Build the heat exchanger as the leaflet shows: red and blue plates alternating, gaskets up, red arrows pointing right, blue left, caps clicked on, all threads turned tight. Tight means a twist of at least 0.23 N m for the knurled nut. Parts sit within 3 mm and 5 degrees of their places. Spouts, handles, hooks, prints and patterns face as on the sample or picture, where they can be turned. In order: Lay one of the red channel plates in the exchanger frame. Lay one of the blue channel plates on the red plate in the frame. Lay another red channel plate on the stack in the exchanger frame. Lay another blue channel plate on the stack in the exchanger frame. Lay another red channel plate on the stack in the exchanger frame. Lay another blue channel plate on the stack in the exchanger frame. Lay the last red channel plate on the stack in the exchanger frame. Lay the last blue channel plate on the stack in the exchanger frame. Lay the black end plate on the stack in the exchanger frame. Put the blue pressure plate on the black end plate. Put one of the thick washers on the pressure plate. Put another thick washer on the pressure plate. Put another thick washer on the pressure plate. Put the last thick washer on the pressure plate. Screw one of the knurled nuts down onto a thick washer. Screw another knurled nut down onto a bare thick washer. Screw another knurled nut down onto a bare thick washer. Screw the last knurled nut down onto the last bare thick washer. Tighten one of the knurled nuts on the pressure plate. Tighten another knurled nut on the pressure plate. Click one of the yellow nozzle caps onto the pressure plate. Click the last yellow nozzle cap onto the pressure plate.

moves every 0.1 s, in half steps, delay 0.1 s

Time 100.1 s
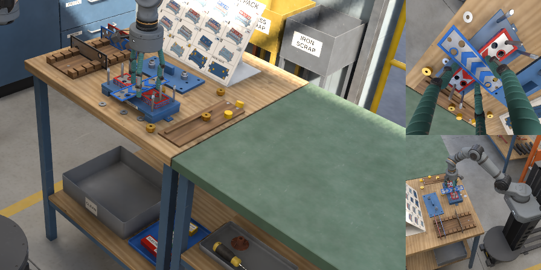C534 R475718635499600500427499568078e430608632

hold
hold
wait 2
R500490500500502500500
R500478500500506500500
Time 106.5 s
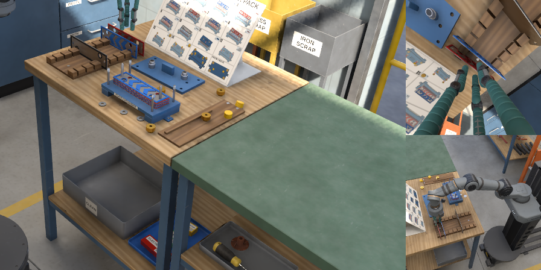C534 R451710728499600500423500436027e412622688

R501506502
R502502501
R500500500500500500500
hold
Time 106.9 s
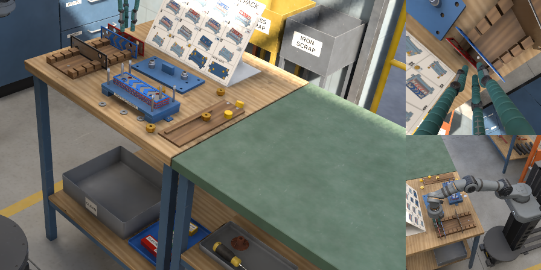C534 R451712731500600501432501427027e412624689

hold
R500504500
R498512501
R496522501
R496530501
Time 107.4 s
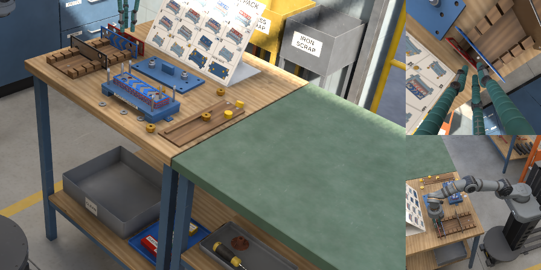C534 R450714731500600501432500427027e412624689

R498528499
R501520498500498500500
hold
hold
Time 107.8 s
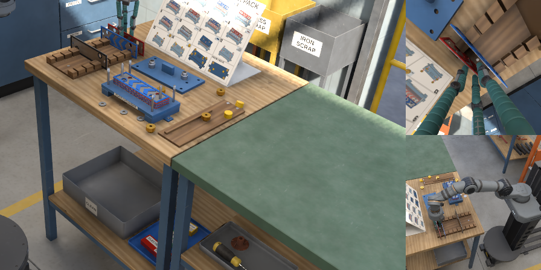C534 R450719731500600501432500426027e412626690

hold
R500500500500500500473
hold
hold
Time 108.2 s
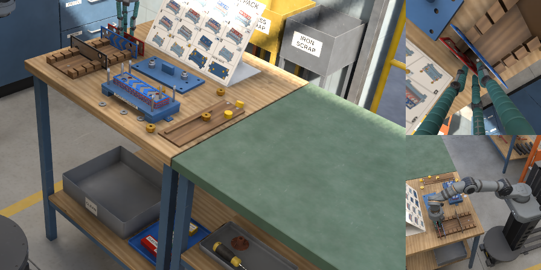C534 R450719731500600501433500426025e412626690

hold
hold
hold
hold
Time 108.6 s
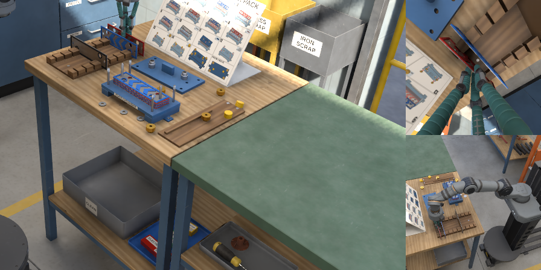C534 R450719731500600501432500426010e413626690

hold
hold
hold
hold
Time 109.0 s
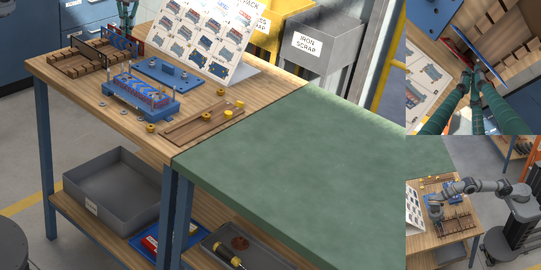C534 R450719731500600501432500426009e412626690

hold
R500488500
R500472500
R501450498500502500500
R503436490500504500500
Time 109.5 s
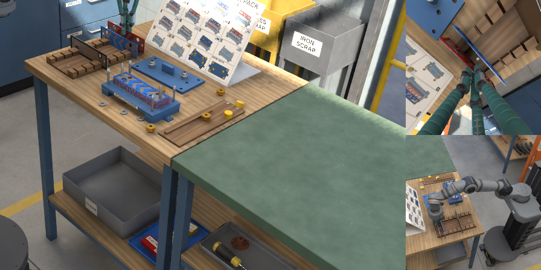C534 R450715731500600501432500426009e412625689

R507430469499512502500
R511438443501522504500
R518452413504534507500
R524466392505544510500
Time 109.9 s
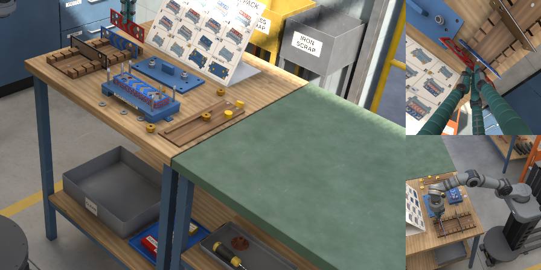C534 R451703724499600501426500433009e412615683

R526474378503548509500
R527478375503548511500
R525478374503550511500
R526478372501550511500
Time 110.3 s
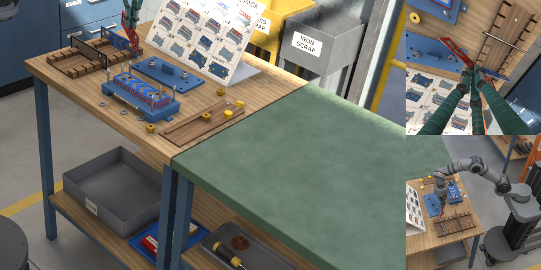C534 R457696699494600507407497462009e416604664

R525478374500550513500
R527478375500550515500
R527480375500548515500
R527480375498548514500
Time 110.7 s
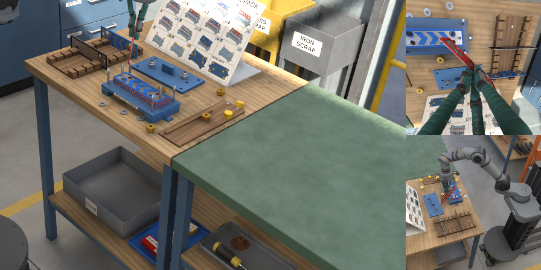C534 R464691668487598512401486505009e420600645

R525486382498550514500
R522500398498548514500
R517526424497546516500
R511548451497546516500
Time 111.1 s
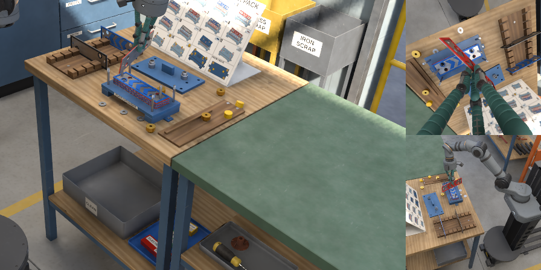C534 R469689646482597517410477536009e426602629

R504562478497540511500
R500562494495530509500
R498544501496518505500
R500524500499510502500
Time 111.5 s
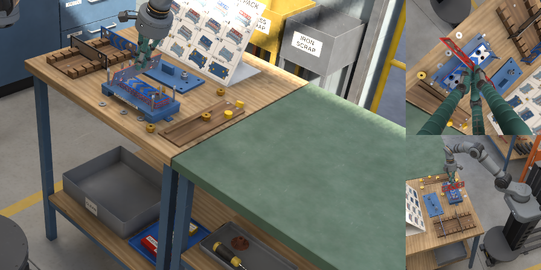C534 R471701639478595520427470562009e433610624

R500510500
hold
hold
hold
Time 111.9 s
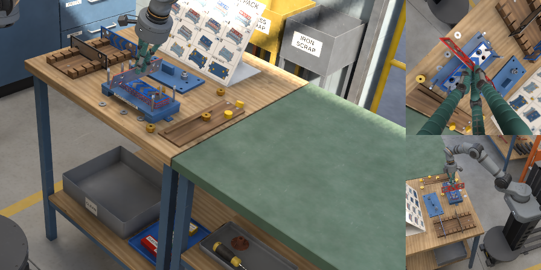C534 R471704639478595521431469565009e433611623

hold
R500508500
R500516500
R500516500
R501512498500500500521
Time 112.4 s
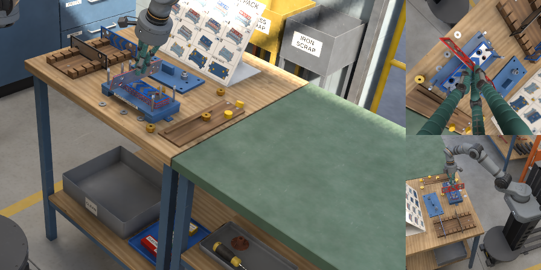C534 R471706639477595521430469565009e434612624

hold
hold
hold
hold
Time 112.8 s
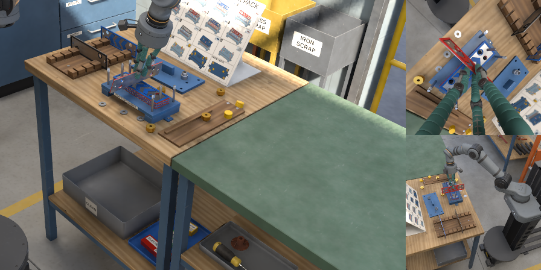C534 R471708639478595521430469565020e434613624

hold
R499502502498500499500
R499512502492500491500
R497522503484500483500
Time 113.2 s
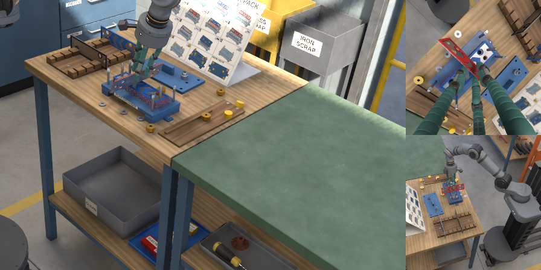C534 R471708639478595521430469565030e434613624

R494526507481500480500
R496526505481500480500
R497526503480500482500
R498524501482500482511
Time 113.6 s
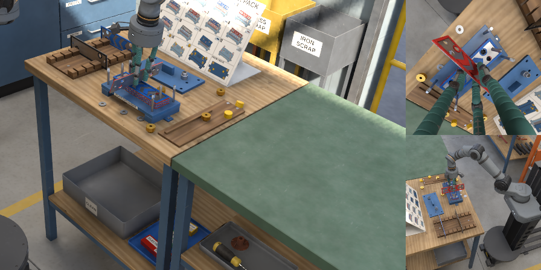C534 R470713640491599509428488568030e429607631

R502514499489500488500
R509502492495500496522
R514502488
R514502488500500500521
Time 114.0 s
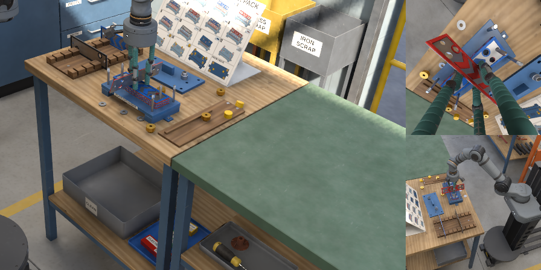C534 R470716639500600500427500569044e426605636

R511502491
R511502491500500500518
R512504489
R512504487500500500513
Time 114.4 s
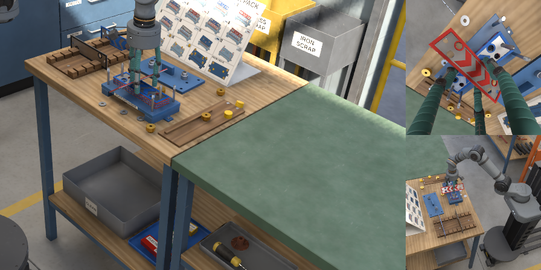C534 R473717637500600500427500569068e428606634

hold
hold
hold
hold
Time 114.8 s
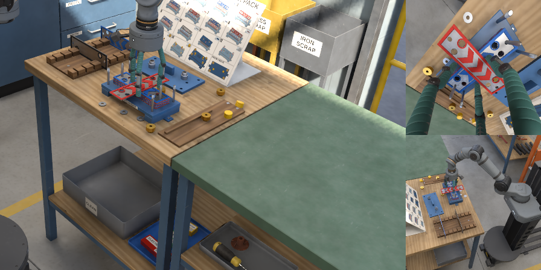C534 R475717635499600500427499569084e429608633

hold
R502500501500500500486
hold
hold
hold
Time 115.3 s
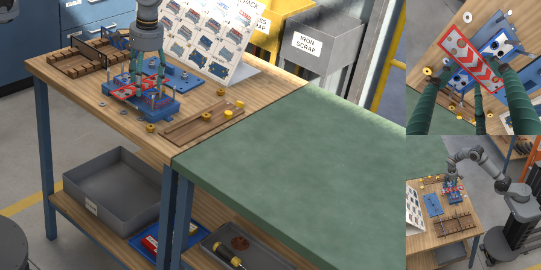C534 R475717635500600500427500569082e429608633

hold
hold
hold
hold
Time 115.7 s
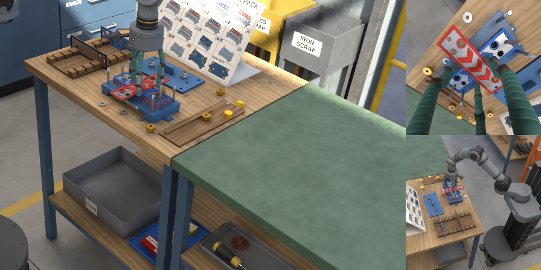C534 R475717635499600500427499569078e429608633

hold
hold
R501490498
R501478498499506498500
R498464499500518500500
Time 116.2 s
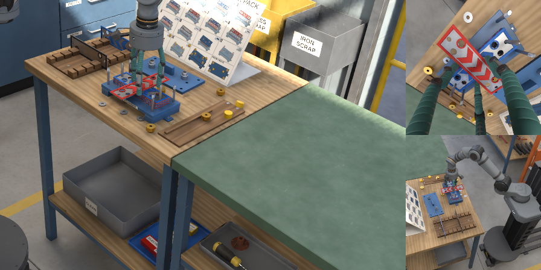C534 R475716635500600500428500569078e428607633

R498456501500532500500
R496458501500550500500
R494466500500566500500
R494476500499576502500
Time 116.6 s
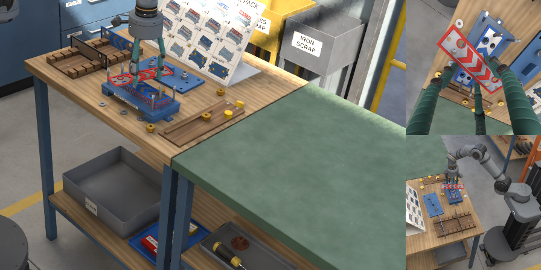C534 R474707635500600500452500588078e425603633

R491484502499580502500
R492486500498580499500
R492486500498580499500
R492490500500580500500
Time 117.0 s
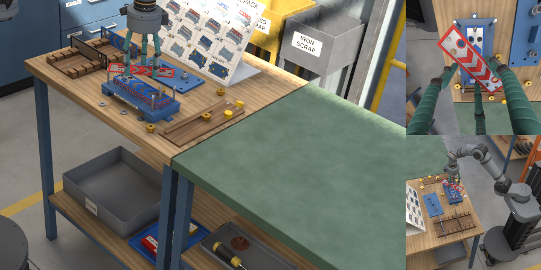C534 R472703635500600500511501599078e422601635

R492494500500576500500
R494502500500564500500
R496508501498548499500
R498510499498530499500
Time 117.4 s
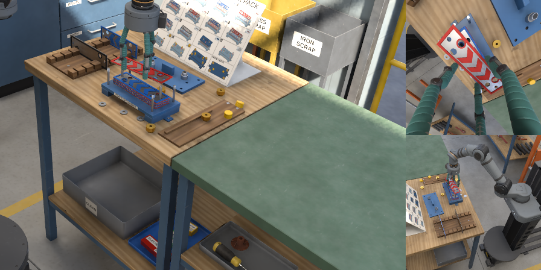C534 R471703635499600500560500580078e420601636

R500508500500514500500
R500504500500506500500
hold
hold
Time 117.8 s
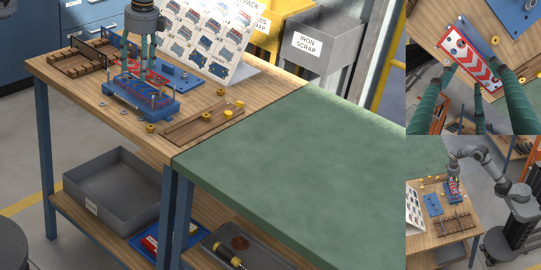C534 R471704635499600499568501573078e420602637

hold
R500500500
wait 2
R500504500
R500510500
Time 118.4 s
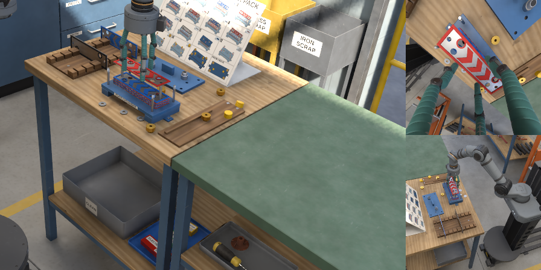C534 R471704635500600499568501573078e420601637

R500518500
R499528502
R499544502
R500552500
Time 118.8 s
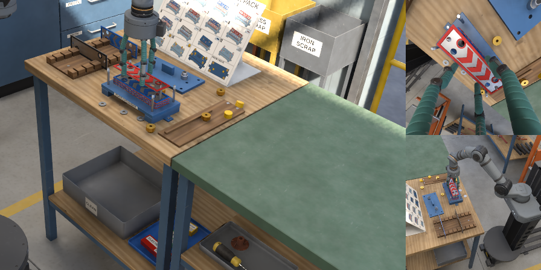C534 R471709635499600499568501573078e422603637

R500540500502500499500
R498520499502500499511
R498506499
hold
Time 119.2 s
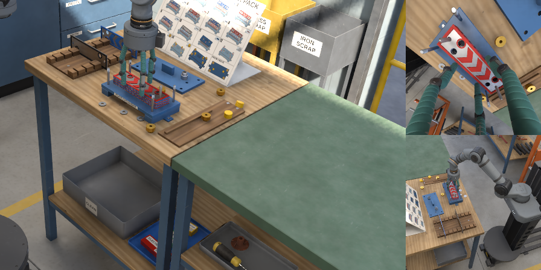C534 R471717635500600500568500573080e424607636

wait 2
R500500500
hold
R500498500500498500500
R500490500500490500500
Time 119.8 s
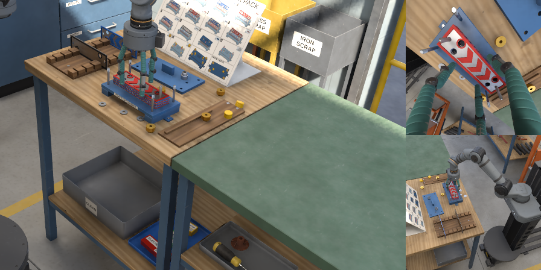C534 R470717635500600500568500573089e425607636

R500476500500480500500
R499454502500462500500
R498438506500444500500
R493440523500430500500
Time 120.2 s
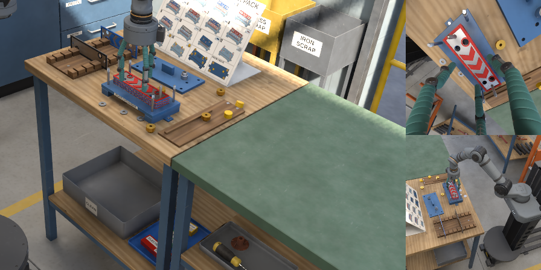C534 R470713635500600500559500581089e422604636

R489452545500422500460
R481474570499416502460
R476494587499416502460
R472506598499416502460
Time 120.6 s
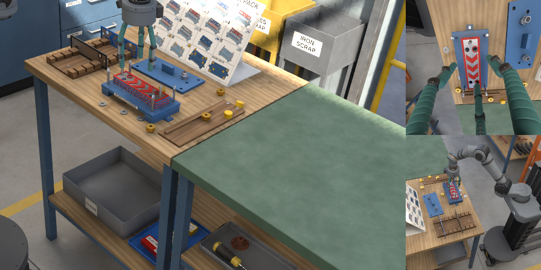C534 R468701645501600500500500600081e417598640

R471510602502416501460
R471510604502416501463
R469510603502416501500
R471510604500416500500
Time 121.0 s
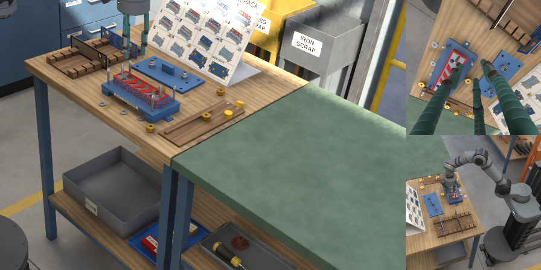C534 R462702664500600500446500584051e414598652

R471510602500416500500
R471510602502416501500
R471512602502414501500
R471512604502414501500
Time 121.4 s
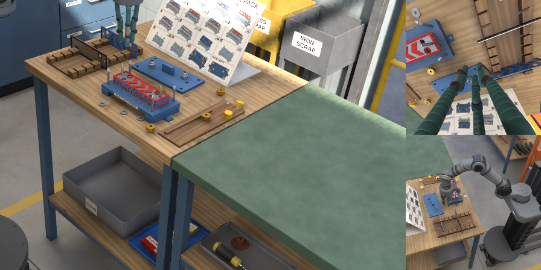C534 R454705689500600500404500527027e411600665

R471510604502416501500
R472512600500418500500
R474516592500420500500
R480520573502430501500
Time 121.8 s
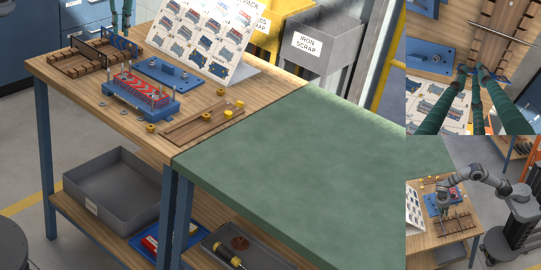C534 R448707709499600500404499471027e409607678

R486520554502446499500
R493518529502466499500
R497512511502482501500
R499506502
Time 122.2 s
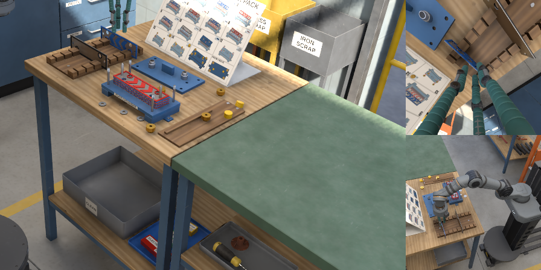C534 R444712724500600500430500428027e408613686

hold
R501500498
hold
hold
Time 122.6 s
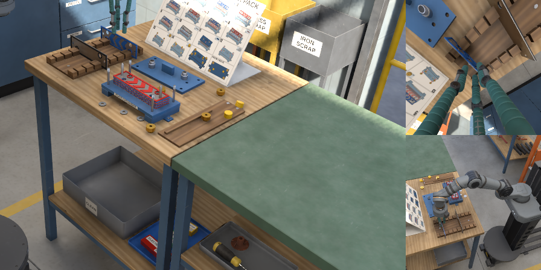C534 R444712725499600500432500426027e408614686

hold
R504506501
R506512500
R504522499
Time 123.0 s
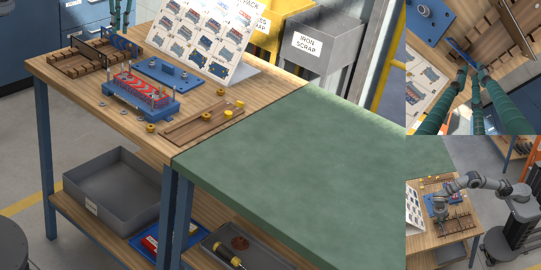C534 R444713725499600500432500426027e408614686

R504530499501502498500
R502528499
R500518500500500500500
R500510500
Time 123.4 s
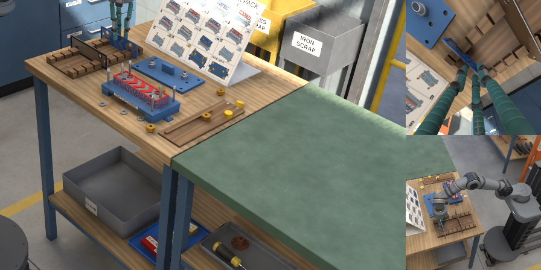C534 R445718724500600500432500427027e410617687

hold
hold
R498498499500500500473
hold
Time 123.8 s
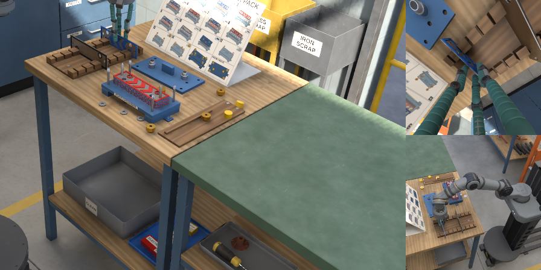C534 R445720724500600500432500427027e410618687

hold
hold
hold
hold
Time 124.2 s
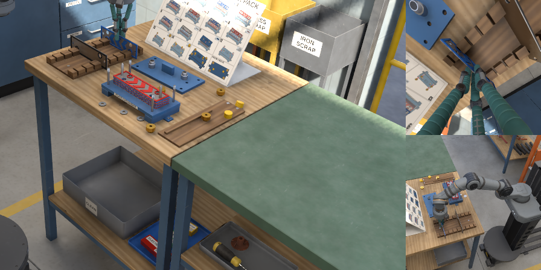C534 R445719724500600500432500427010e410617687

hold
hold
hold
hold
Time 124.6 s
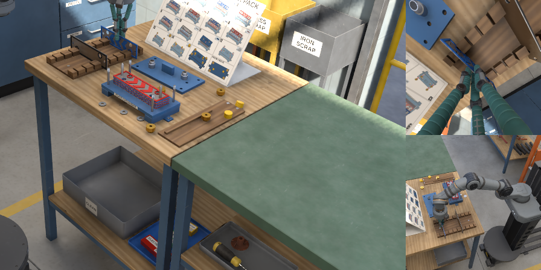C534 R445720724500600500432500427009e410617687

R502490501
R502474501
R502452501502502501500
R502436501502506501500
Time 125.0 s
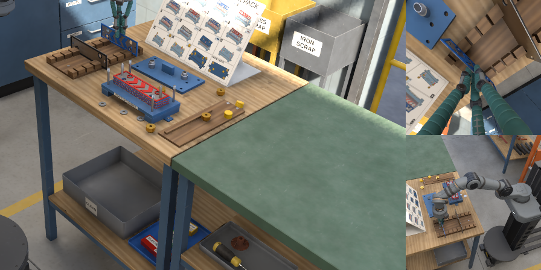C534 R445716724499600500432499427009e410617687

R502422494502516501500
R503420484503526503500
R510432461504540507500
R519452437503550511500
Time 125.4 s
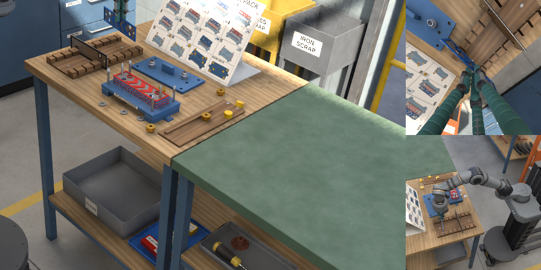C534 R446699722498600503422501438009e407609682

R527474410505554512500
R531488390505554512500
R534494381502554513500
R534496379500554515500
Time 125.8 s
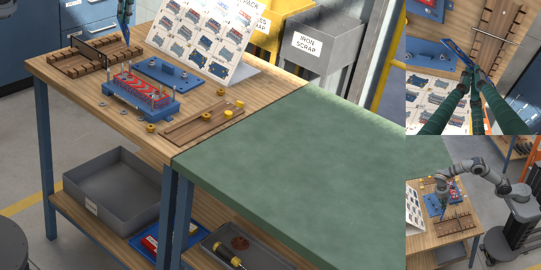C534 R451694705493599508405495470009e411601667

R534498381500554515500
R534498381500554515500
R534496379500554515500
R534496379497554516500
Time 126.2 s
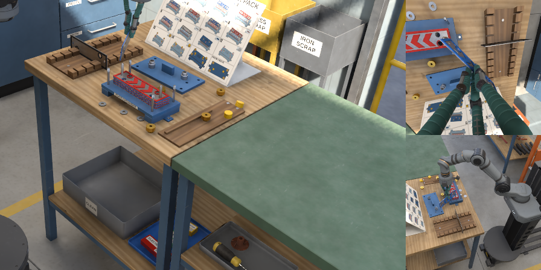C534 R460693675485598514403483516009e418600650

R534498381497554516500
R533502385497552516500
R529514398497544516500
R523526417496536513500
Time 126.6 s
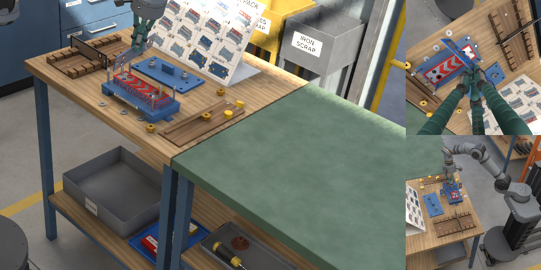C534 R468693649480596519420472553009e426603633

R516538448498524508500
R508542473497512503500
R502534492498504499500
R500522500
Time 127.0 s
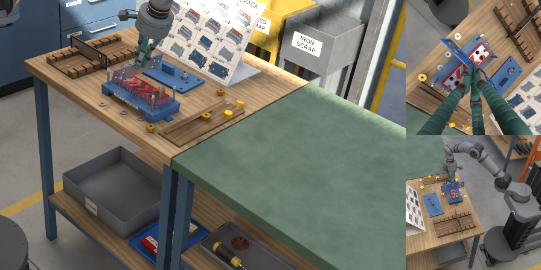C534 R471701639477595521431469565009e433610624

R500510500
hold
hold
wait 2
R498508499
